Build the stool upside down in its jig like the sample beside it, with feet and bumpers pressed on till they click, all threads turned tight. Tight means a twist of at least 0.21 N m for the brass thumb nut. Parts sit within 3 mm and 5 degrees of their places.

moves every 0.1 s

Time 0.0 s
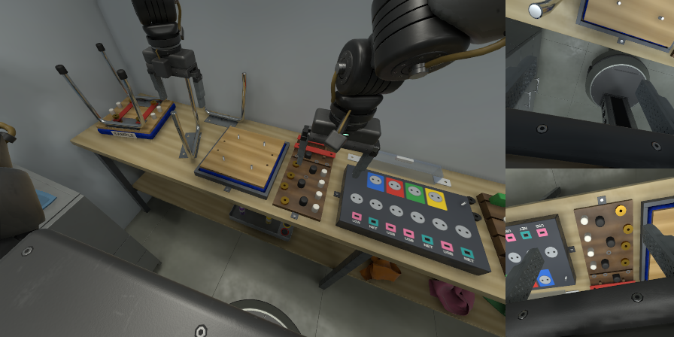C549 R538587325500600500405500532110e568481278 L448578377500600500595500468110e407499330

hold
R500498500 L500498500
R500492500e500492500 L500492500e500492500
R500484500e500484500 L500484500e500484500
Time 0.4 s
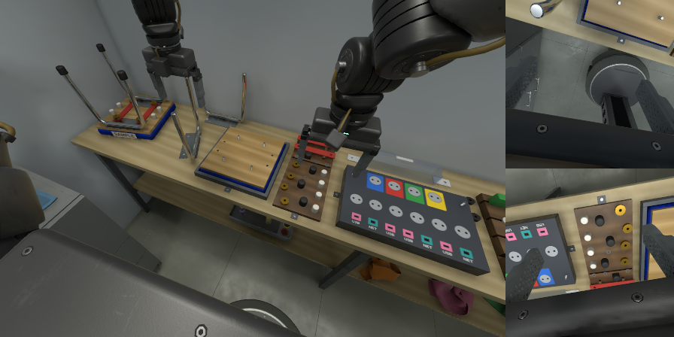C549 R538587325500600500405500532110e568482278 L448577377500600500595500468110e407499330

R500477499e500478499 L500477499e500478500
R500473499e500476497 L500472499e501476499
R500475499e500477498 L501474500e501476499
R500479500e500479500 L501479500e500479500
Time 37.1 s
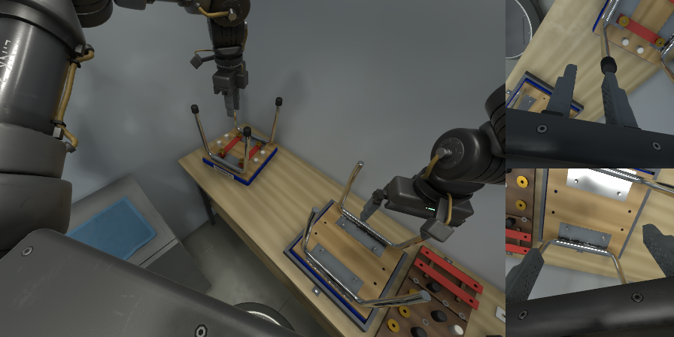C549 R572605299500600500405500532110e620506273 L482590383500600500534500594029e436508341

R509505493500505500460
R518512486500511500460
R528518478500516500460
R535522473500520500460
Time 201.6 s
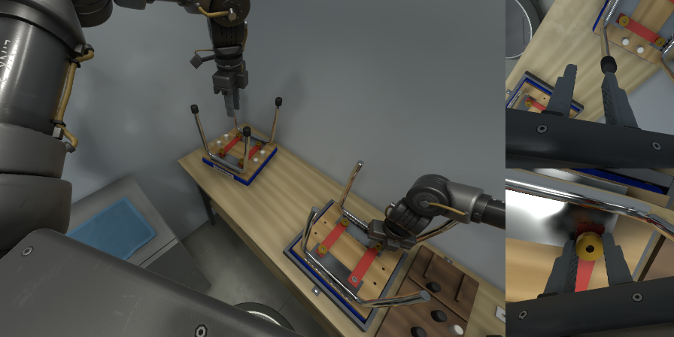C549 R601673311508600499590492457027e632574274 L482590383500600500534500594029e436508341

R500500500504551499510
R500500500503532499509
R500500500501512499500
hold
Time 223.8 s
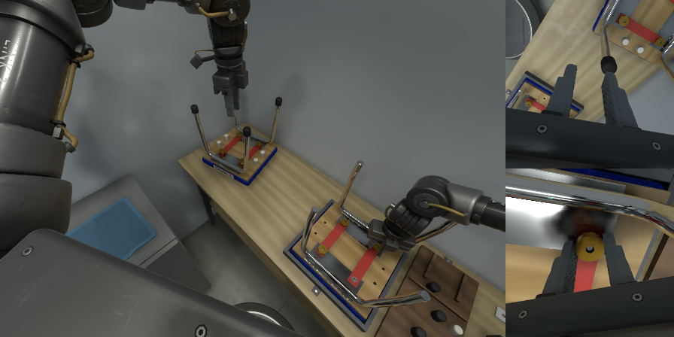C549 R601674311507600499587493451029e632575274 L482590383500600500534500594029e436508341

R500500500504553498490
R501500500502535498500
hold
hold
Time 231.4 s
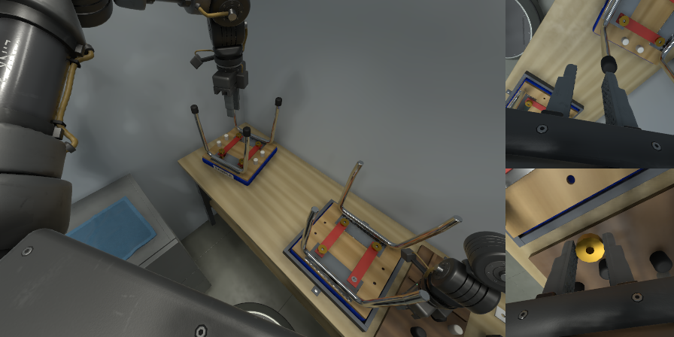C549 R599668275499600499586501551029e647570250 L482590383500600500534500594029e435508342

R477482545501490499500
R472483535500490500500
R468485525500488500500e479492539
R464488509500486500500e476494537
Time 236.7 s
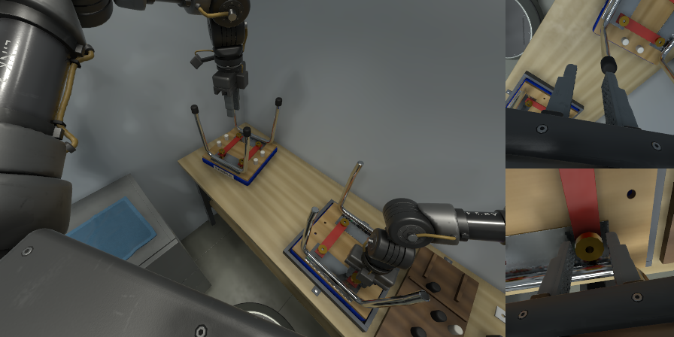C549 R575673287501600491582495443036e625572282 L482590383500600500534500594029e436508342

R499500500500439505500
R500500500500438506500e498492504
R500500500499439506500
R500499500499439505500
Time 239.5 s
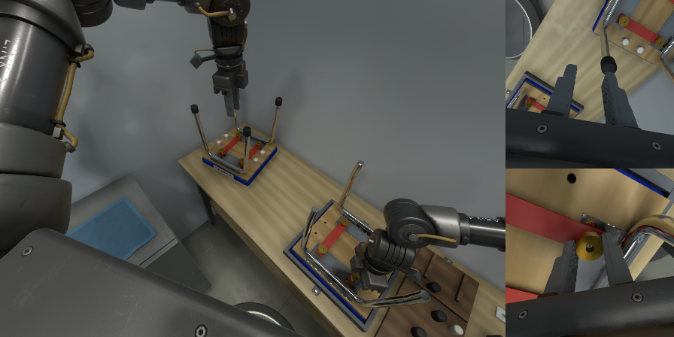C549 R575673287500600492474493404027e627577278 L482590383500600500534500594029e436508341

R500500499499556495510
R500500499499537497509
hold
hold
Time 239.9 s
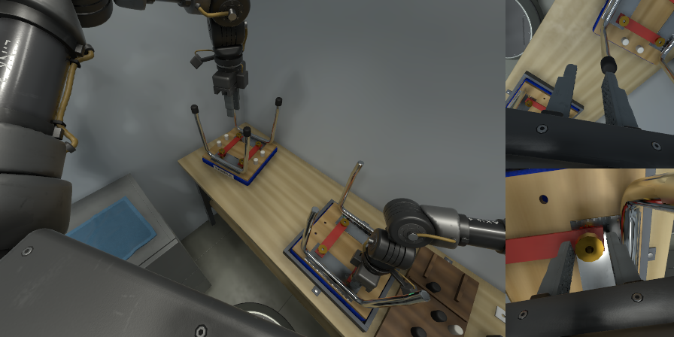C549 R575673287500600491436494424036e628579277 L482590383500600500534500594029e436508342

R500500500500500500500
hold
hold
R500500500500476502500e498495504
R500500500500451504500
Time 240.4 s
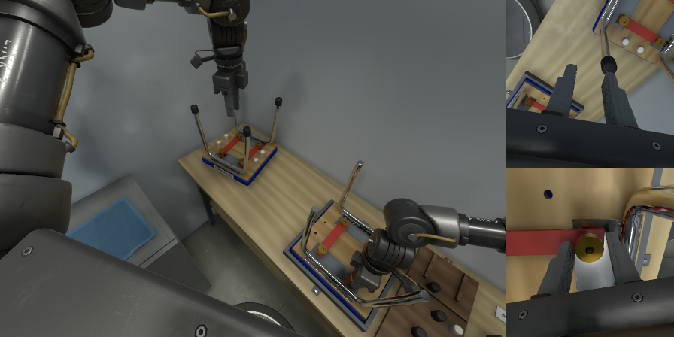C549 R575673287500600492454493411036e627578278 L482590383500600500534500594029e436508342

R499499500500440505500
R499500500499440505500
R500500500499440505500e498493505
R500500500500440505500
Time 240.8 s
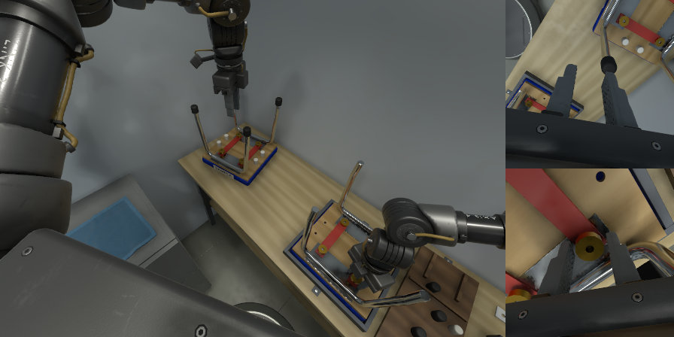C549 R575673287501600491539491408036e627576280 L482590383500600500534500594029e436508341

R500499500500440506500
R500500500500439506500
R501500500500440505500e498493504
R500500499500440505500
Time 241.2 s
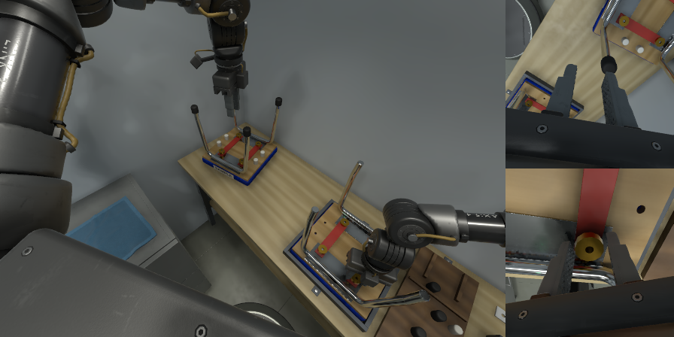C549 R575673287501600492595497470036e626574281 L482590383500600500534500594029e436508342

R499499500499439505500
R500500500499439505500
R500500500500441505500e497493505
R500500500500440506500
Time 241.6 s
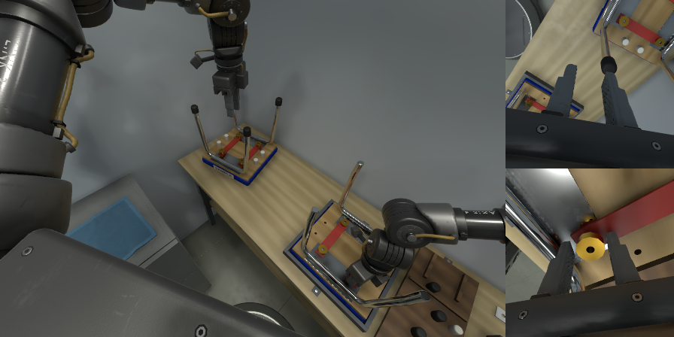C549 R575673287501600492584504554036e625571282 L482590383500600500534500594029e436508341

R500499500499440506500
R500500500499440505500
R500500500500440505500e497493505
R500500500500444505487
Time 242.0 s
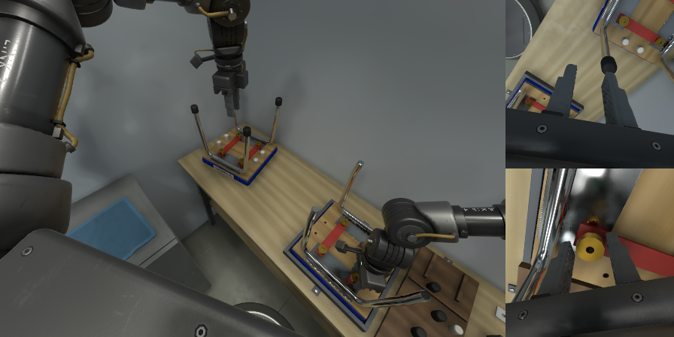C549 R575673287501600491513508599036e624569284 L482590383500600500534500594029e436508341

R500499500500464503500
hold
hold
hold
hold
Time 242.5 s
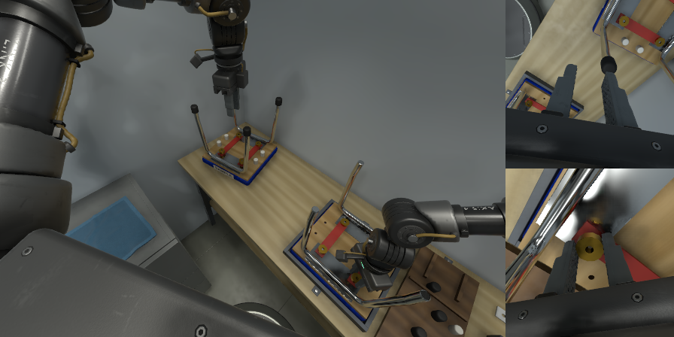C549 R575672287501600492491508599028e624568285 L482590383500600500534500594029e436508341

R500500499500504500494
R500500499500524498500
R500501499500546496500
R500501499500558495500
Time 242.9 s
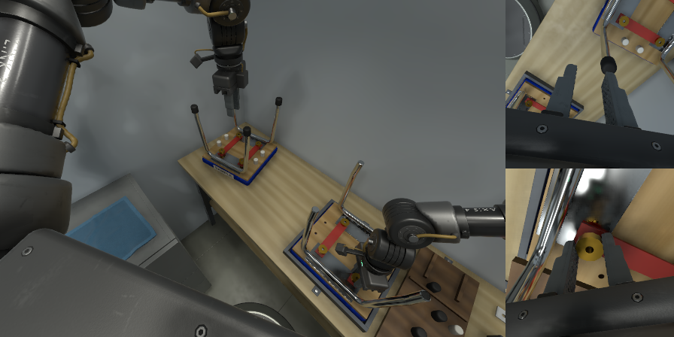C549 R575672287501600492524508597027e624569284 L482590383500600500534500594029e436508341

R500501499500561495500e502504497
R500501499500560495500
R500500499499559495500
R500500499500560495500
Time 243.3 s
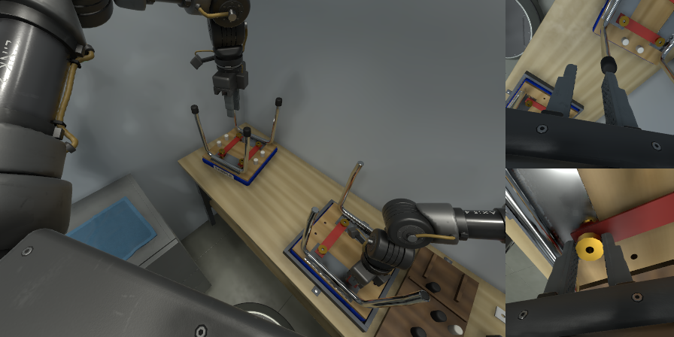C549 R575673287501600492589503545027e625572282 L482590383500600500534500594029e436508342

R500501499500561495500
R500500499500560494500e501505498
R500500499500560494500
R500500499500561494500
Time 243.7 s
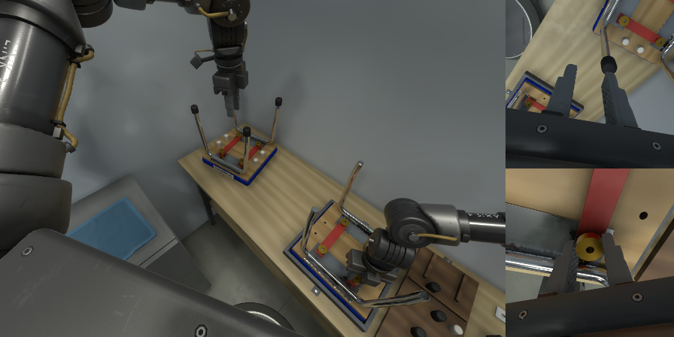C549 R575673287499600492591497460027e627574280 L482590383500600500534500594029e436508342

R500500499500560494500e499505499
R499500499499561494500
R499500499499560494500
R499500499499560494500e498504501
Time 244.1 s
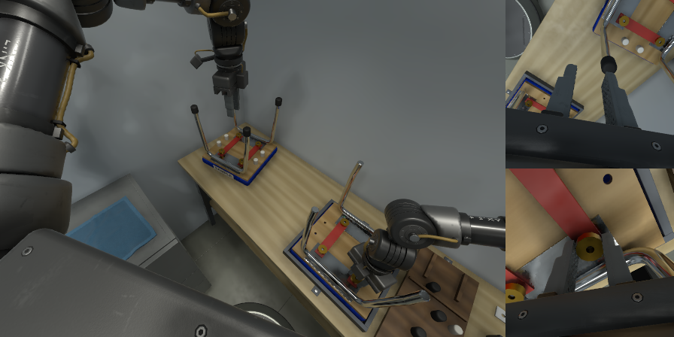C549 R575673287500600493538493408027e627577278 L482590383500600500534500594029e436508341

R499501499499560494500
R499501499499560495500
R499501499499557496510
R499500499499536498509
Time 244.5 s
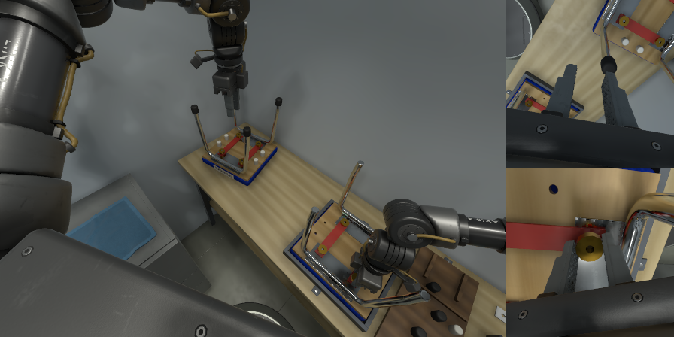C549 R575673287501600492446494416027e628579277 L482590383500600500534500594029e436508341

R499500499499514499500
R500500500
R500500500500496500500
R500500500500475502500e499495503
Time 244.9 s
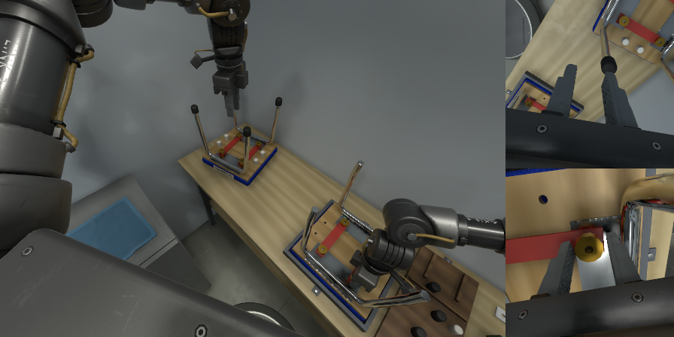C549 R575673287501600491437494423036e627579277 L482590383500600500534500594029e436508341

R500500500500453504500
R500500501499442505500
R500500500499441505500
R500499500500440506500e498493504
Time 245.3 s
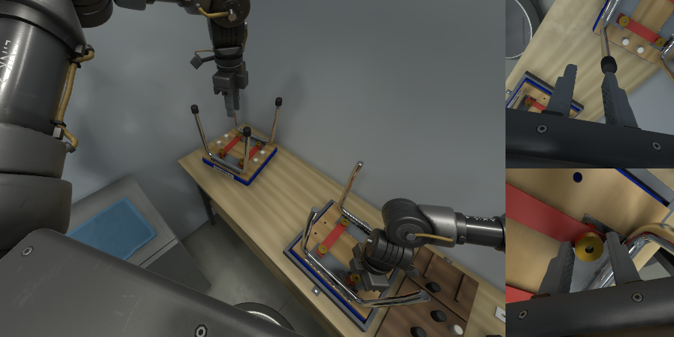C549 R575673287501600491506491401036e627577279 L482590383500600500534500594029e436508342

R500499500500439506500
R500500500500439505500
R500500500500439505500
R500500500499440505500e498493505
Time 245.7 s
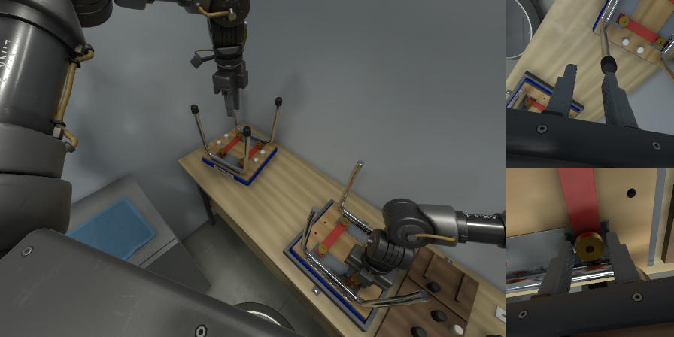C549 R575673287501600492581494442036e626575280 L482590383500600500534500594029e436508341

R500500500499440505500
R500500500500440506500
R500499500500440506500
R500499499500440505500e497492505
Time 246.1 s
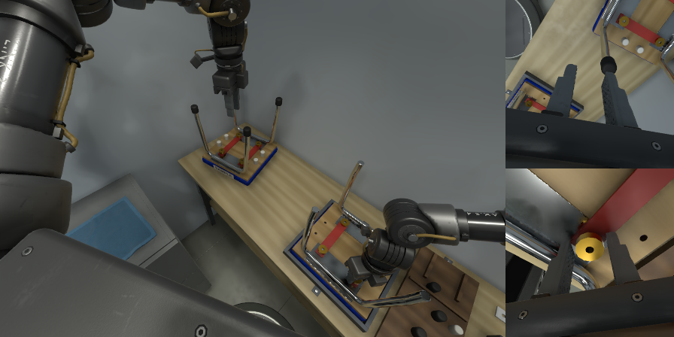C549 R575673287500600491597502524036e626572281 L482590383500600500534500594029e436508341

R500500499500439505500
R500500500499439505500
R500500501499440505500
R500500500500440505500e497492505
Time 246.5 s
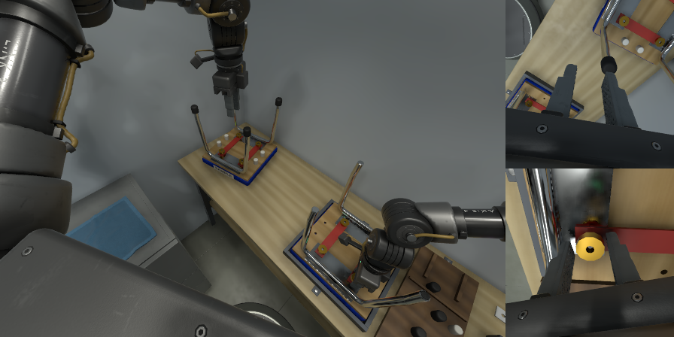C549 R575673287501600491543508590036e624570284 L482590383500600500534500594029e436508342

R500500499500444505487
R500500500500464504500
R500500500499486502500
hold
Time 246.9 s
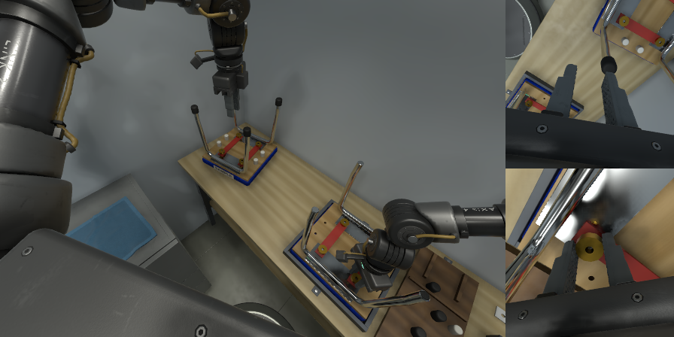C549 R575673287500600492491508599028e624568285 L482590383500600500534500594029e436508342

hold
R500500499500500500494
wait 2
R500500499500524498500
R500500499500549495500
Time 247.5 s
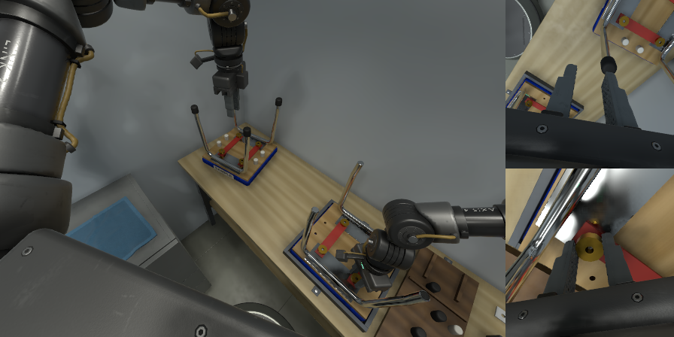C549 R575673287500600492503508600027e624569284 L482590383500600500534500594029e436508341

R500500499499560495500
R500500499499560495500e501505498
R500500499500559495500
R500500499500560494500
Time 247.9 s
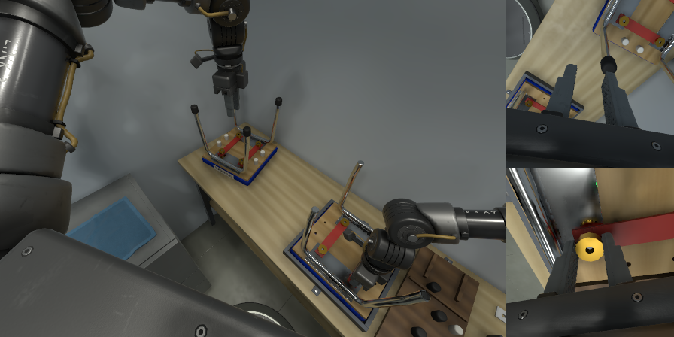C549 R575673287500600492578505562027e625571283 L482590383500600500534500594029e436508341

R500500499500561495500
R500500499500561495500e501505497
R500500499500560494500
R500500499500560494500
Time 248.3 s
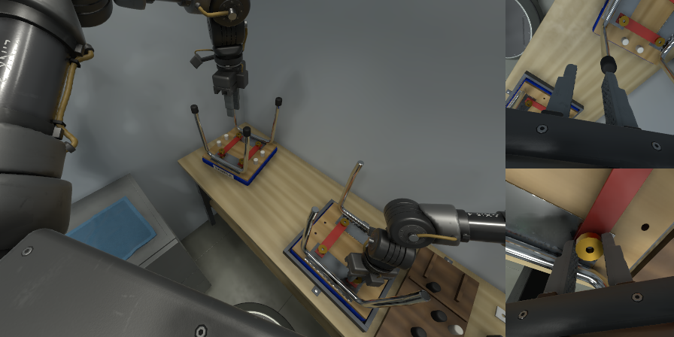C549 R575673287500600492598499480027e626573281 L482590383500600500534500594029e436508341

R500500499500560494500e499505499
R500500499500561494500
R500500499499561494500
R500500499499560494500
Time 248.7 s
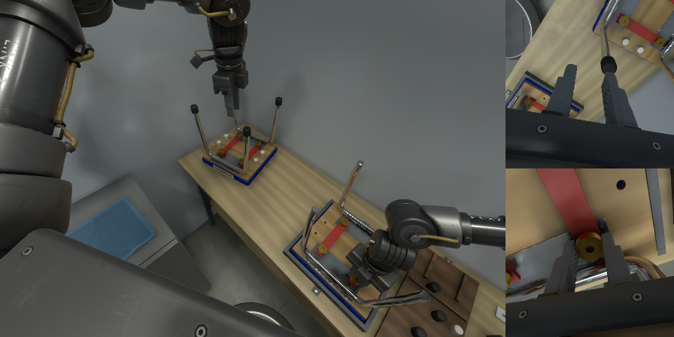C549 R575673287499600493548494412027e628576278 L482590383500600500534500594029e436508341

R500500499499560494500e497504501
R500500499499561494500
R500501499499561495500
R500501499499556495510
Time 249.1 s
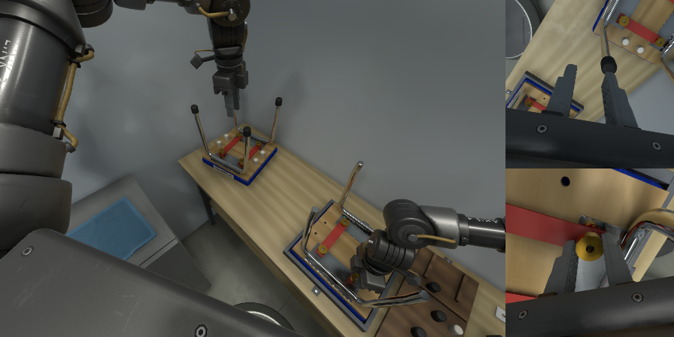C549 R575673287501600492464493407027e628578278 L482590383500600500534500594029e436508341

R500500499499537497509
R499500500499514499500
hold
R500500500500496500500
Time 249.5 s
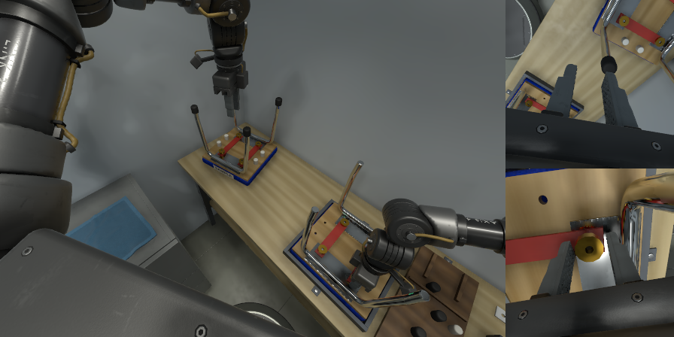C549 R575673287501600491436494424036e627580278 L482590383500600500534500594029e436508342

R500500500500476502500e500495503
R500500500500454504500
R500499500500442506500
R500500500499439506500
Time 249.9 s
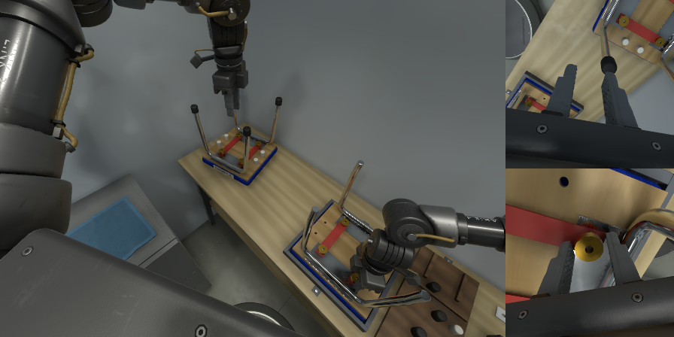C549 R575673287500600491485492401036e627578278 L482590383500600500534500594029e436508341

R500500500500440505500e497493505
R499500500500439505500
R500499500500440505500
R500500500499440505500
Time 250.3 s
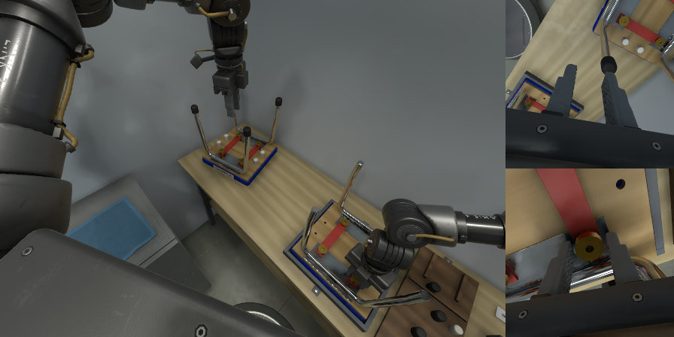C549 R575673287501600491566493425036e627575280 L482590383500600500534500594029e436508341

R500500500500439505500e499493504
R500500500500439506500
R500500499499440506500
R500500500499440505500
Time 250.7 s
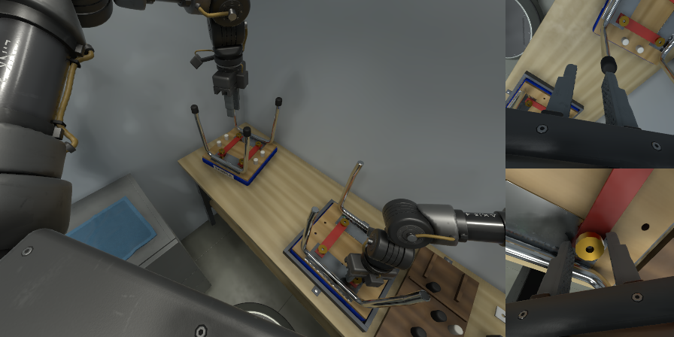C549 R575673287500600491600500503036e626573281 L482590383500600500534500594029e436508342

R500499500500440505500e497493505
R500499500500440505500
R500500500500440506500
R500500500500440506500e497493504
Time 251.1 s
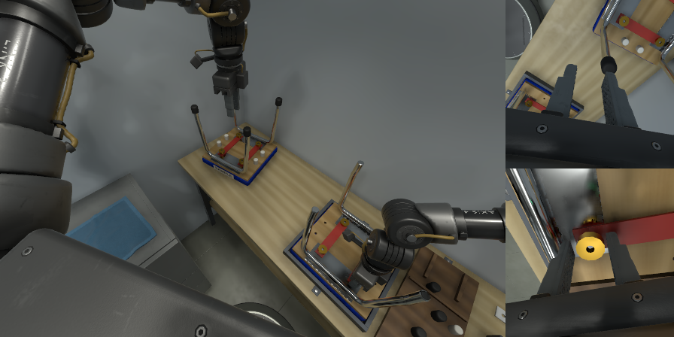C549 R575673287501600491562506578036e625571283 L482590383500600500534500594029e436508341

R501500500500439505500
R499500500499444505487
R499500500499465503500
R500499500500486501500
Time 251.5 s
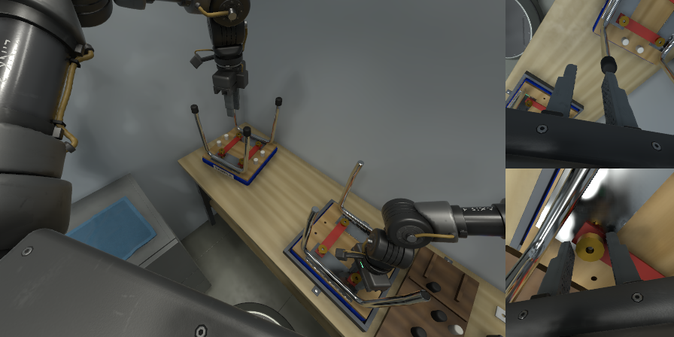C549 R575673287501600491497509600036e624568285 L482590383500600500534500594029e436508341

hold
R500500499500504500500
R500500499500525498500
R500500499500546496492
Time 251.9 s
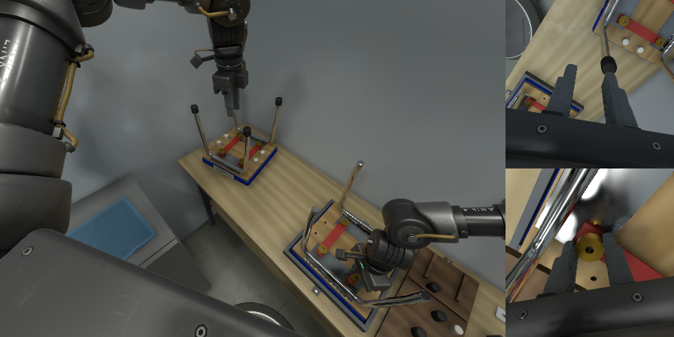C549 R575673287501600492504508600029e624569284 L482590383500600500534500594029e436508341

R500500499500558495500e502504497
R500500499500561495500
R500500499500560495504
R500500499500560495500
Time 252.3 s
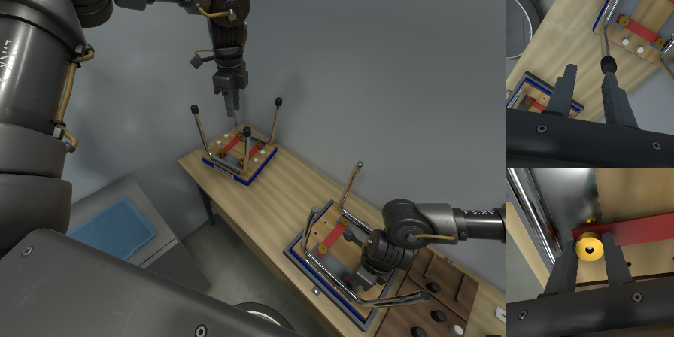C549 R575674287501600492578505562027e625571283 L482590383500600500534500594029e436508341

R500500499500560495500e502504497
R500500499500561494500
R500500499500561494500
R500500499500560494504
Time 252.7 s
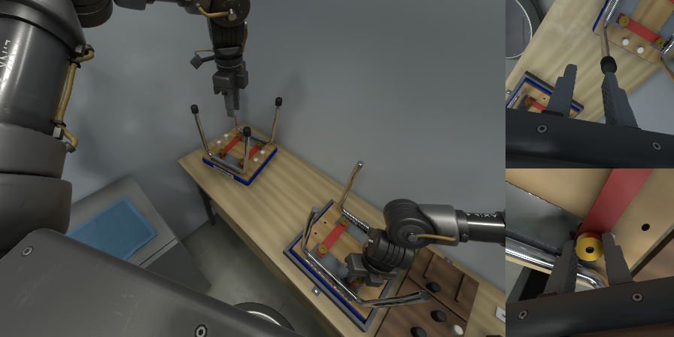C549 R575674287500600491598499481027e626574280 L482590383500600500534500594029e436508341

R500500499500560494500
R500500499500559493500e498504501
R500500499499561493500
R500500499499560494500
